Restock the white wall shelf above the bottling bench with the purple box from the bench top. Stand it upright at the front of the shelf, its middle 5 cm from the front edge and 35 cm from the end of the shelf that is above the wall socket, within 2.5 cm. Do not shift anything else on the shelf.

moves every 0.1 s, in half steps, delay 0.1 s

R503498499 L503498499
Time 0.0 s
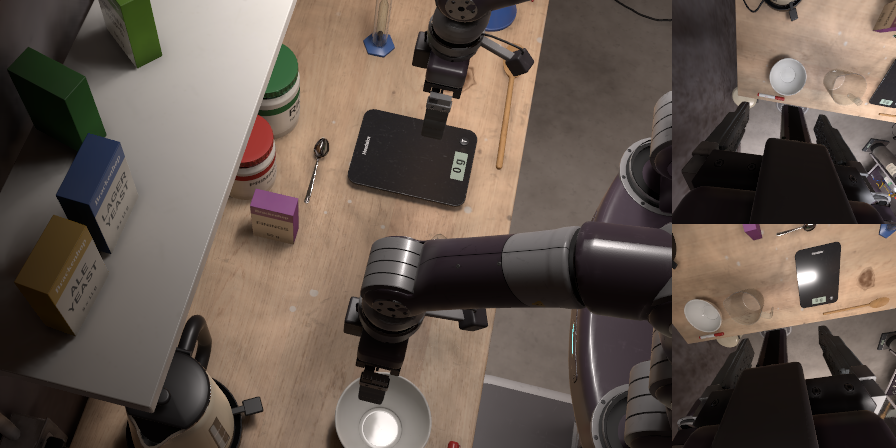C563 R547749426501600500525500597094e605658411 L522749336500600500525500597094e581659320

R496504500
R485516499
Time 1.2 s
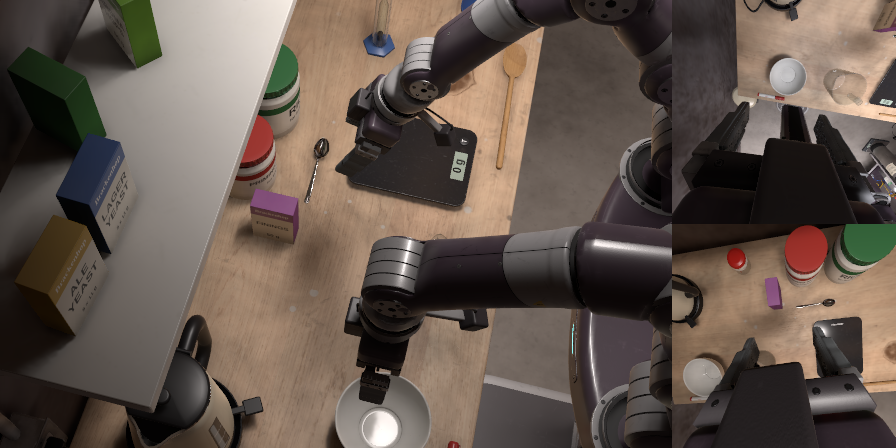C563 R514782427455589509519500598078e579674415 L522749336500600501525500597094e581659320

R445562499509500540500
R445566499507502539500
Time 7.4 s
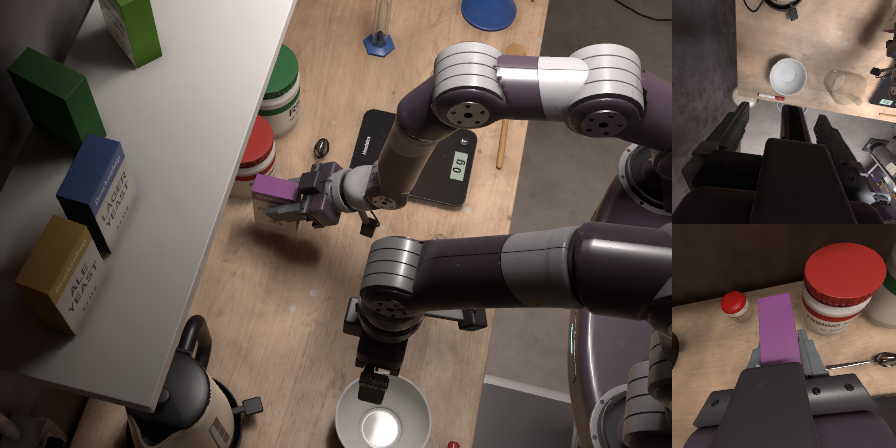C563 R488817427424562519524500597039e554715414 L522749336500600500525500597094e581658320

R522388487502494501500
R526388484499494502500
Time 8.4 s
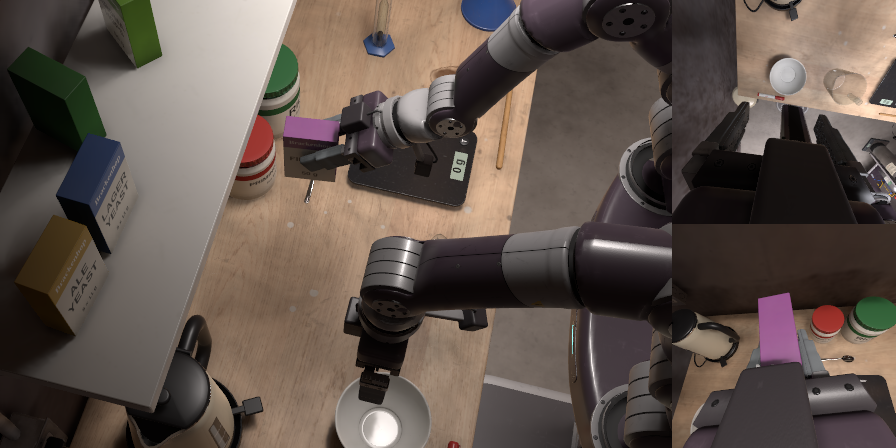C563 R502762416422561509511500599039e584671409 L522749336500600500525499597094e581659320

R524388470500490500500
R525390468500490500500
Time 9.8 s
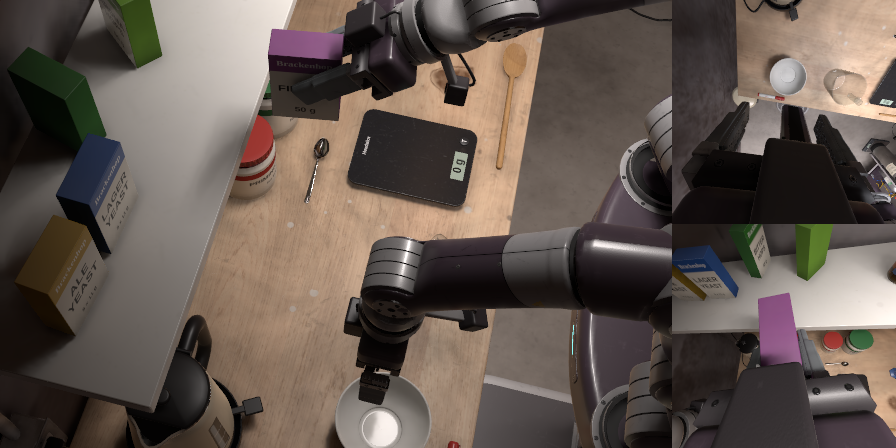C563 R498691394422562509511500599039e612657402 L522749336500600500525500597094e581659320

R489492499501504503500
R502496501501502503500
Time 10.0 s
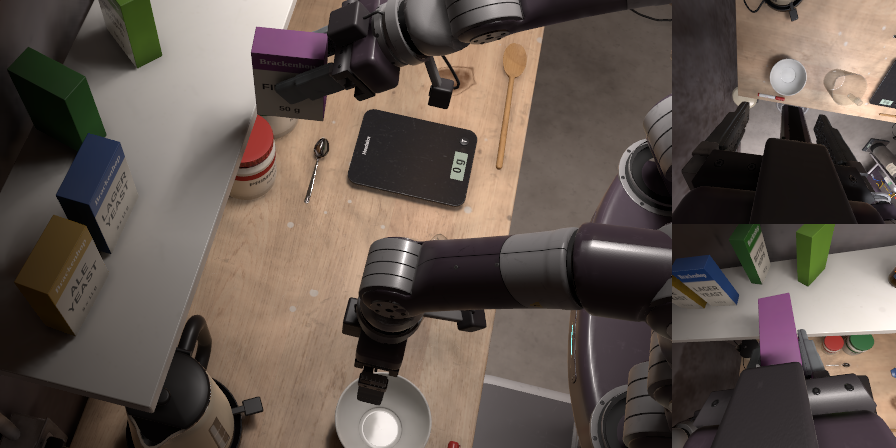C563 R495690394422562510513500599039e608657401 L522749336500600501525500597094e581659320

hold
hold
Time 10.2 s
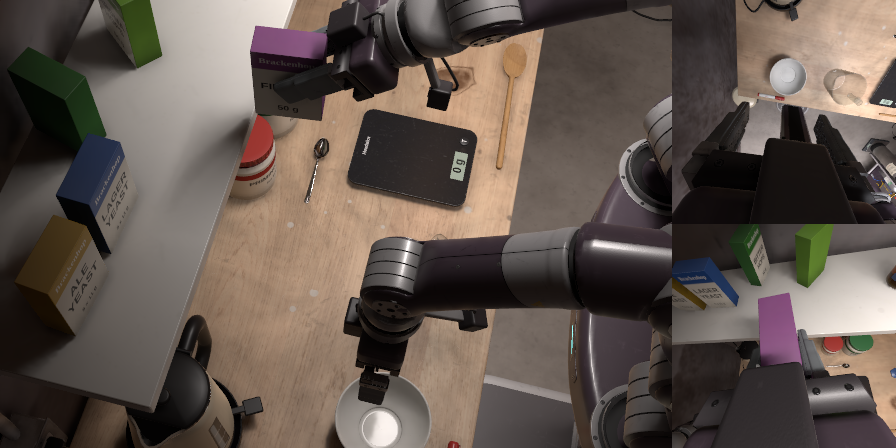C563 R496690394422561511514500599039e608658401 L522749336500600501525500597094e581659320

R489498504
R473500504
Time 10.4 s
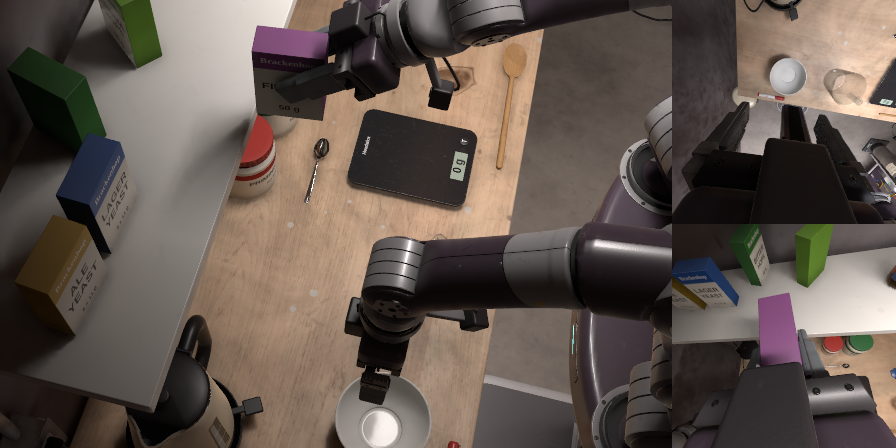C563 R495690394422561511514500599039e608658401 L522749336500600501525500597094e581659320

R456504507
R442504509
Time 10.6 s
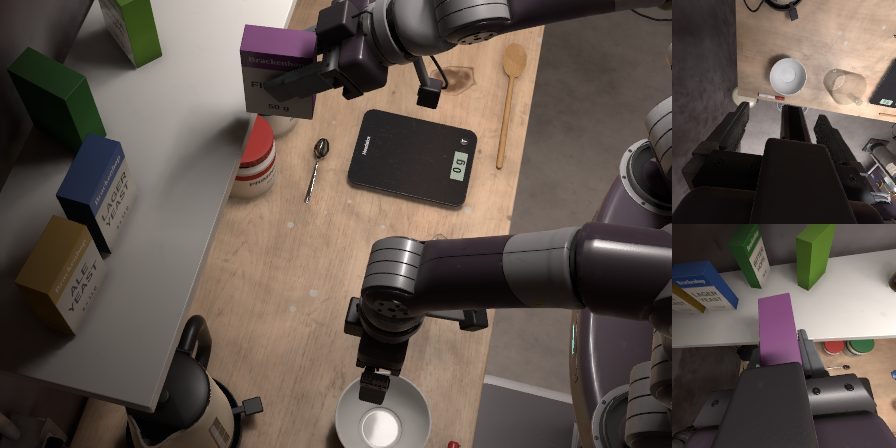C563 R492690394422562511514500599039e605658401 L522749336500600501525500597094e581659320

R436506511
R436508511
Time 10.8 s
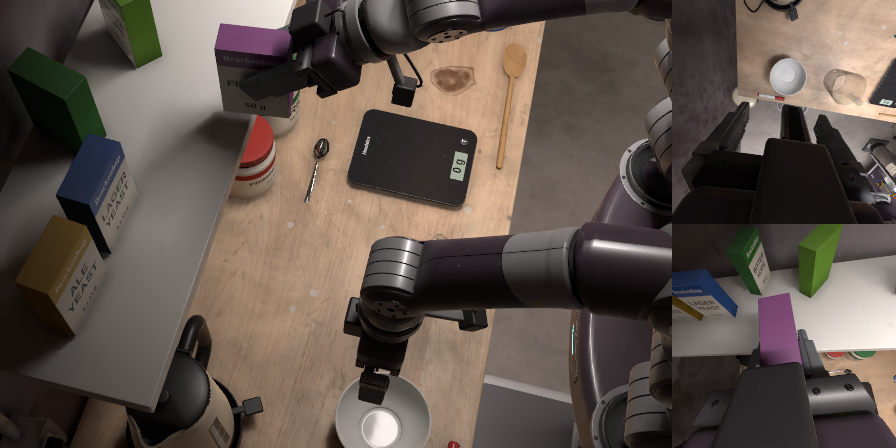C563 R484691395422562511514500599039e599660400 L522749336500600501525500597094e581659320

R445512511
R458516508
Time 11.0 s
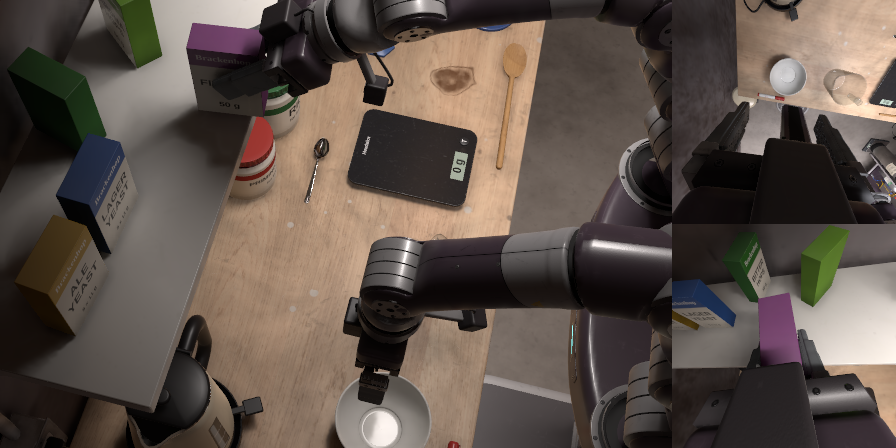C563 R477692396422562511514500599039e592664400 L522749336500600501525500597094e581659320

R475518505
R490518502
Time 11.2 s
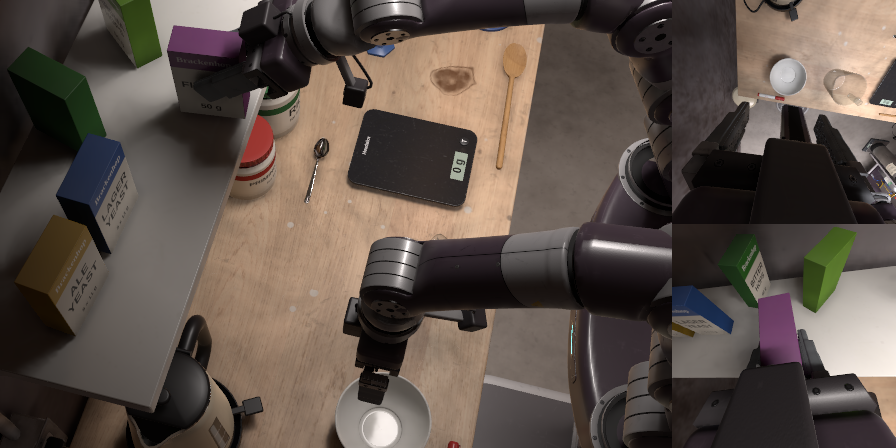C563 R473694397422562511514500599039e587666400 L522749336500600501525500597094e581659320

R500514500500500500500
R504512502
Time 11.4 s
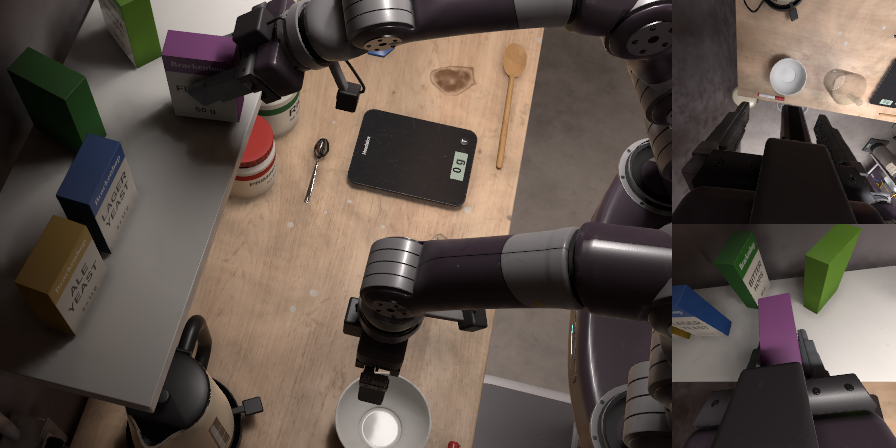C563 R472697397422562511514500599039e585667400 L522749336500600501525500597094e581658320

hold
hold
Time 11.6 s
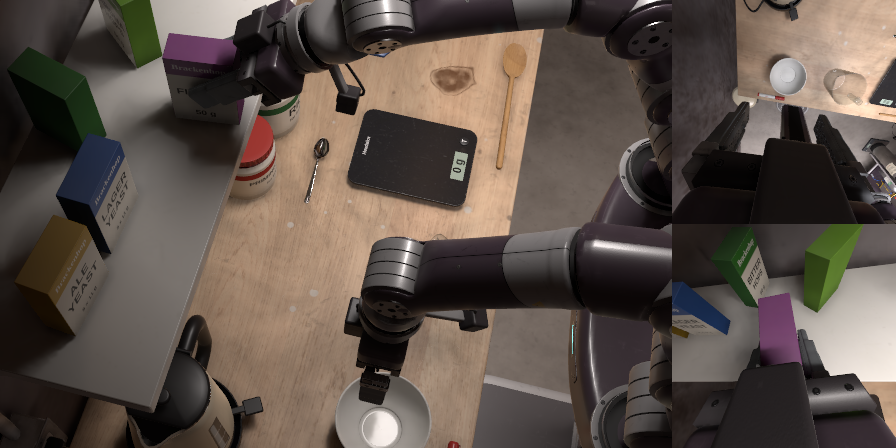C563 R472697397422562511514500599039e585667400 L522749336500600501525499597094e581658320

hold
R502502501500500500511
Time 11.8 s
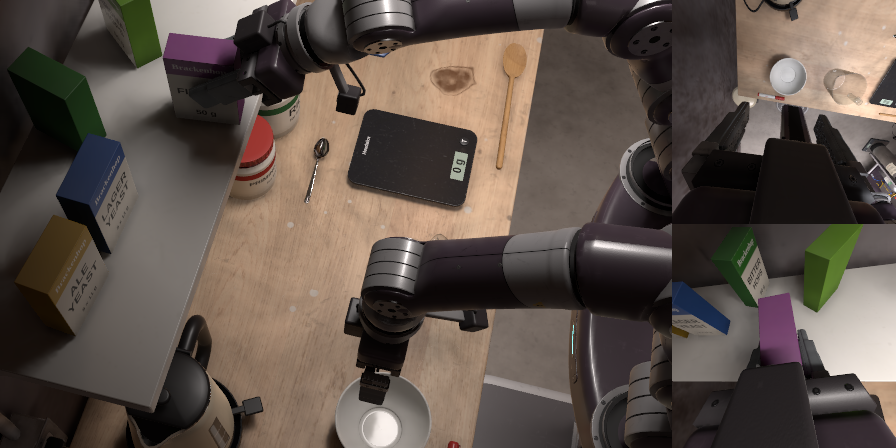C563 R472697397422562511514500599039e585667400 L522749336500600501525499597094e581659320

hold
hold
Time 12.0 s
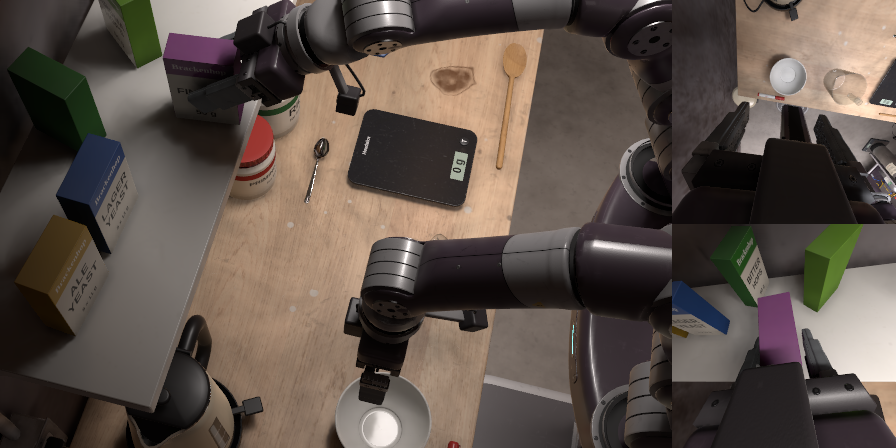C563 R472698397422561511514500599050e585667400 L522749336500600501525499597094e581659320

hold
R512496499
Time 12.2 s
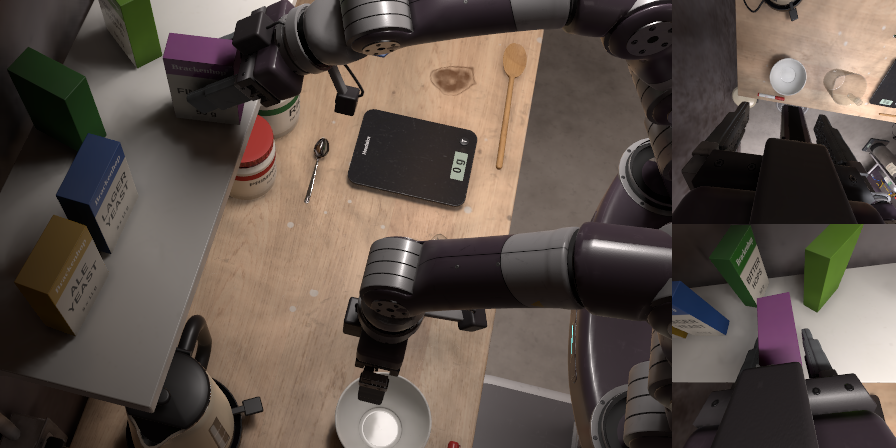C563 R472698397422562511514500599050e585667400 L522749336500600501525499597094e581659320

R524494496
R541488494
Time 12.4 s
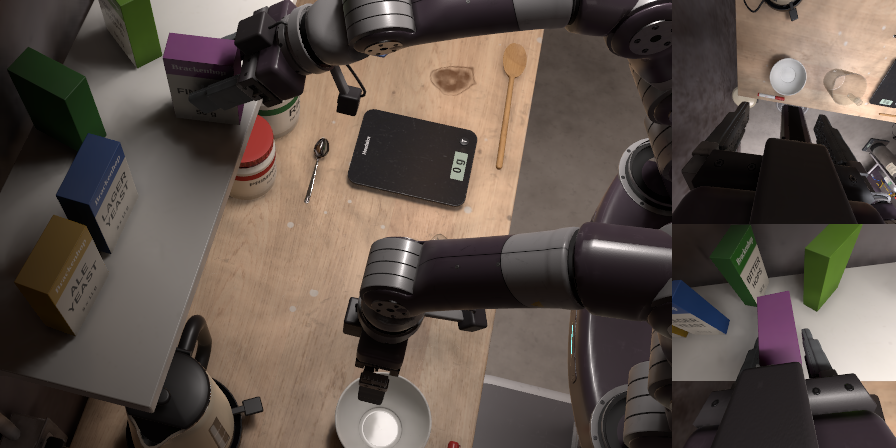C563 R473698397422562511514500599050e586667400 L522749336500600501525499597094e581659320

R560484492
R579480490
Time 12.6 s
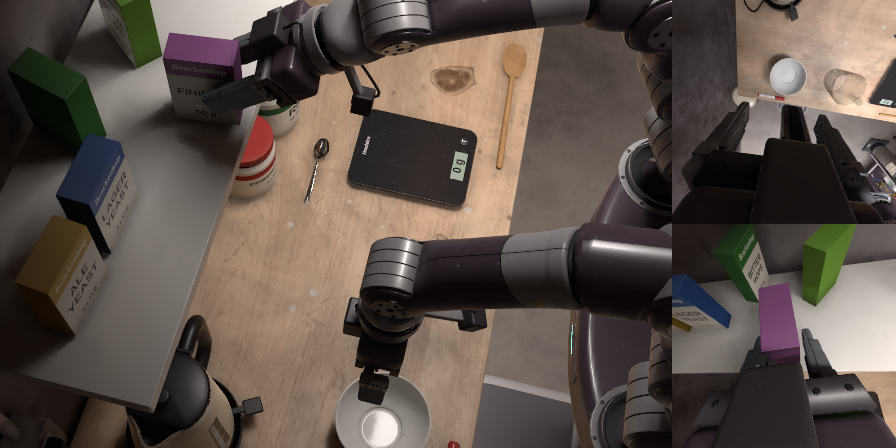C563 R477696396422561511514500599050e590665400 L522749336500600501525499597094e581659320

R594478487
R594476487499500497533
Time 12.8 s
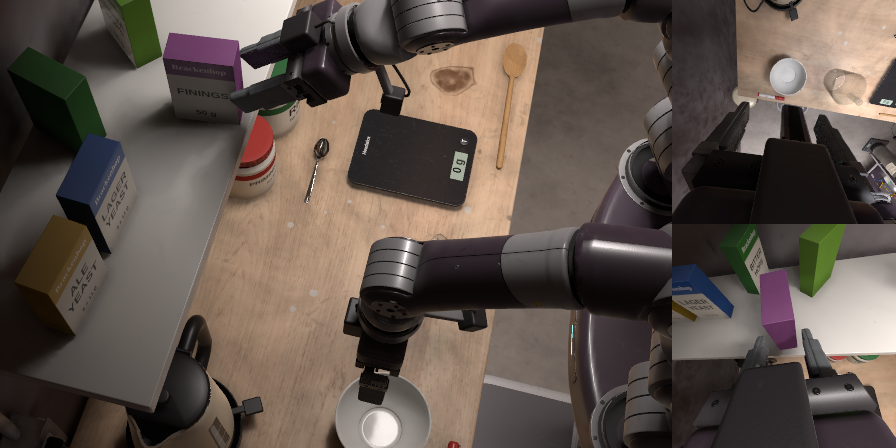C563 R489694395421561511514500599050e602659401 L522749336500600501525499597094e581659320

R587478488
R570484490501500498533
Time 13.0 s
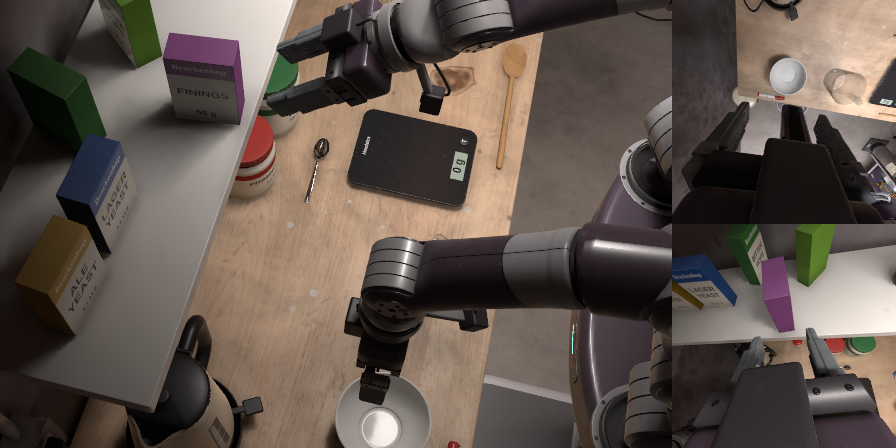C563 R496692394422561511514500599076e607658401 L522748336500600501525499597094e581659320

R548490493
R527494496
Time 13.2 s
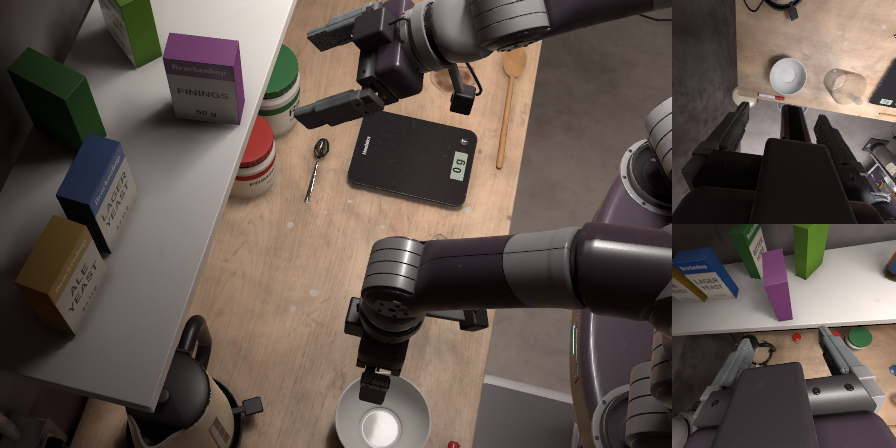C563 R504690393422561511514499599094e616656402 L522749336500600501525499597094e581659320

hold
hold
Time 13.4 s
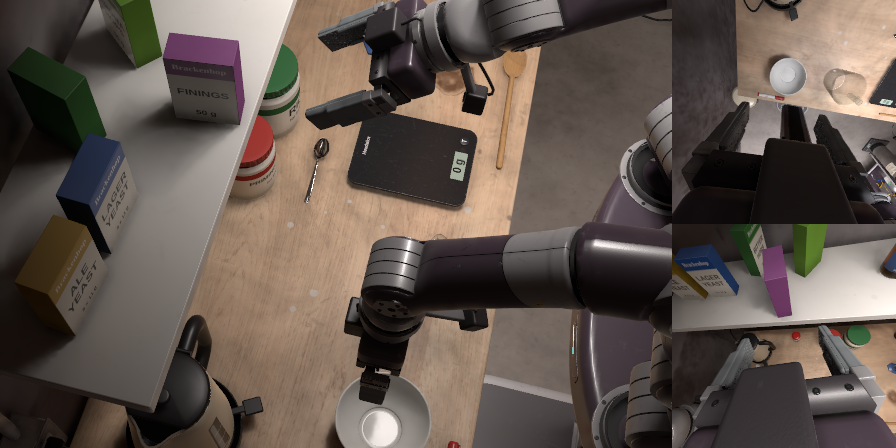C563 R505690393422561511514499599094e617656402 L522749336500600501525499597094e581659320

hold
hold
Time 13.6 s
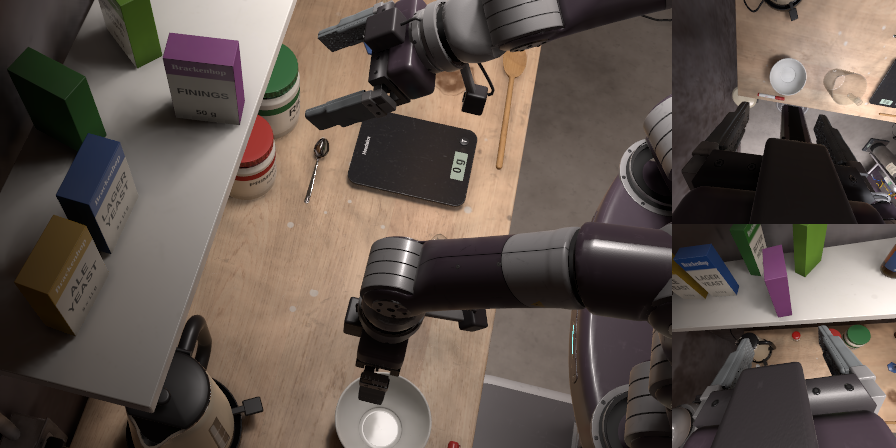C563 R504690393422562511514499599094e616656402 L522749336500600501525499597094e581659320

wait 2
R506498501
hold
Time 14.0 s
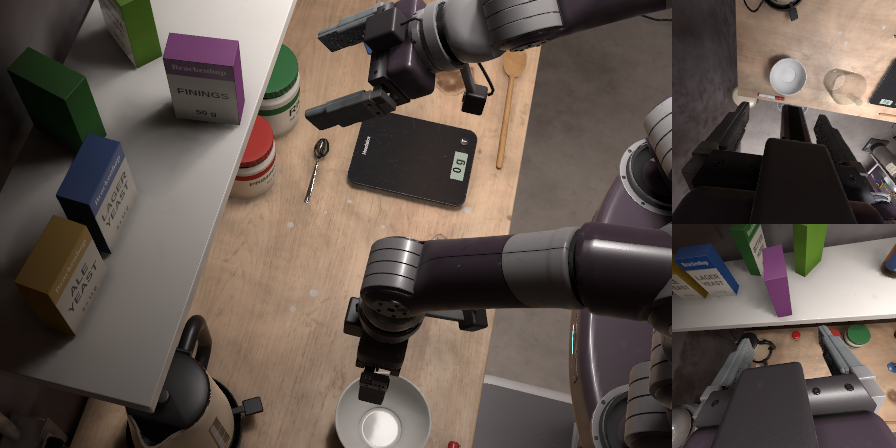C563 R505690393422562511514499599094e617656402 L522749336500600501525500597094e581659320

R504498500
hold
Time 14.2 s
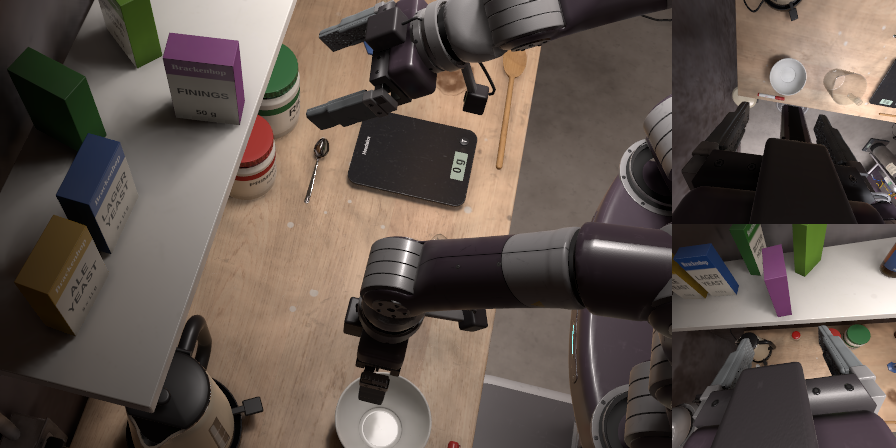C563 R505690393422562511514499599094e617656402 L522749336500600501525500597094e581659320

hold
hold
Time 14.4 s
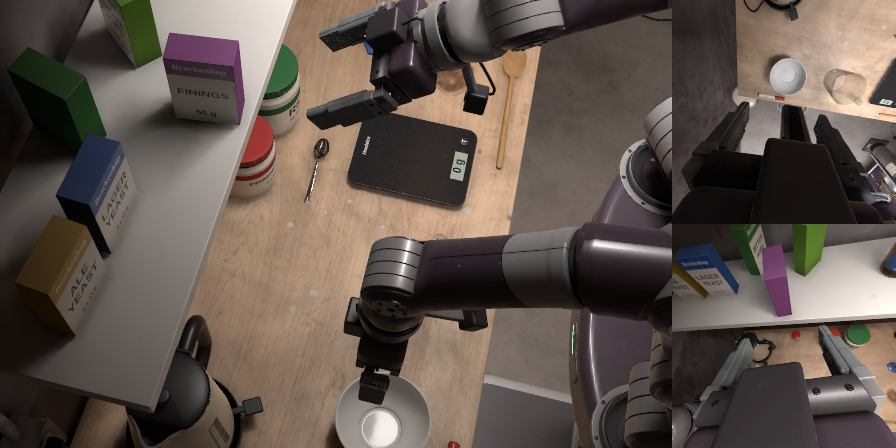C563 R505690393422562511514499599094e617656402 L522749336500600501525500597094e581659320

hold
hold
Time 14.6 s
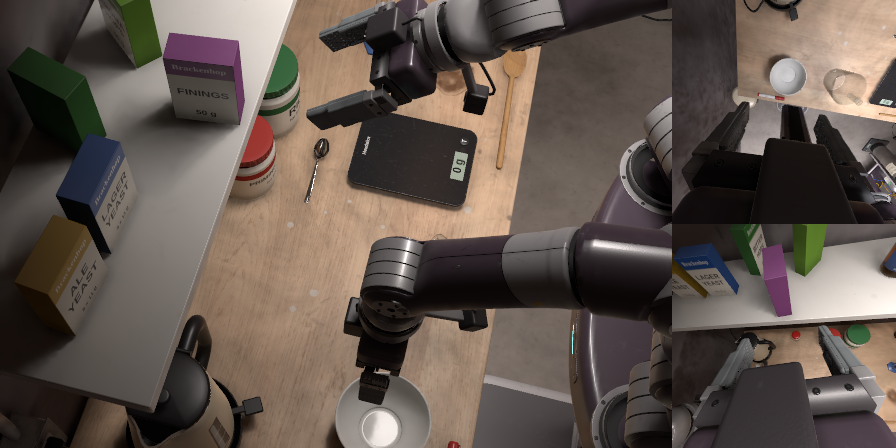C563 R505690393422562511514499599094e617656402 L522749336500600501525500597094e581659320

hold
hold
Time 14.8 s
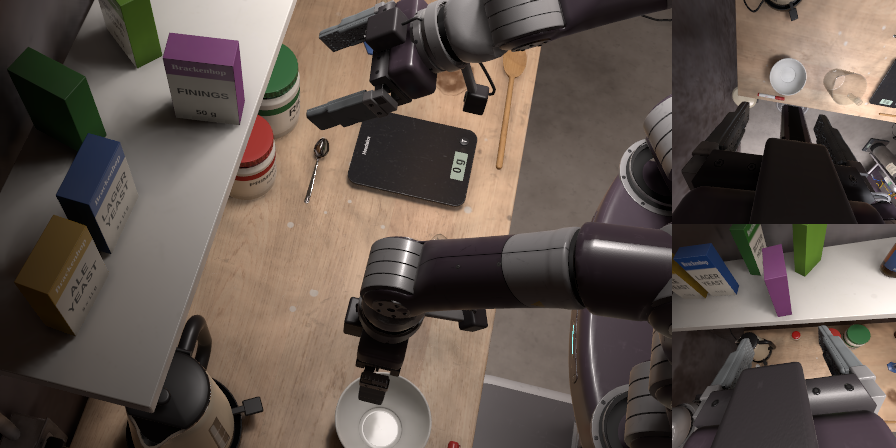C563 R505690393422562511514499599094e617656402 L522749336500600501525500597094e581659320

done
